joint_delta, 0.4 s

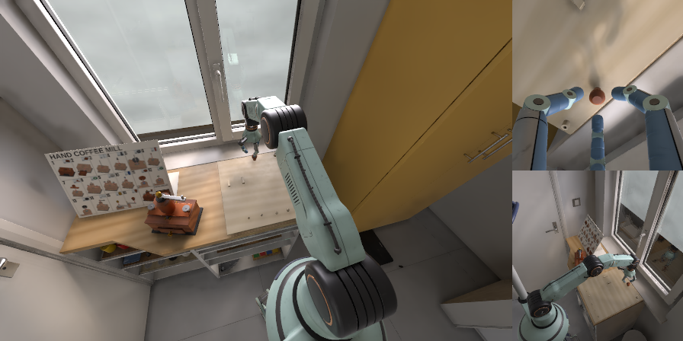R joints 12 59 53 1 64 -9, 649 -141 90, -2 1 -100, 100 -6 -2, 46, tips 0 -31 147, 27 15 146, -27 16 146. Torso joints 314. Base. Camera 37 172 733, 57 -31 -76, -48 -88 0

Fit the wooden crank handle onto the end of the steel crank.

R515532453500510481501t500500500i500500500m500500500 B500500500
